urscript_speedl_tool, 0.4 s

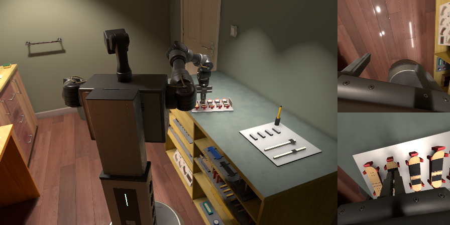R 211 757 1429, 0 100 0, 100 0 2, 6. L -461 916 1472, 0 100 0, 99 0 -11, 110. Camera 1650, -2 51 86, 100 4 0

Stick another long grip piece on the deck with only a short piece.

speedl(in_tool([0.000, 0.002, 0.012, 0.00, 0.00, 0.00]), a=5) # right
rq_move(237) # right
speedl(in_tool([0.000, 0.000, 0.000, 0.00, 0.00, 0.00]), a=5) # left
rq_move(0) # left
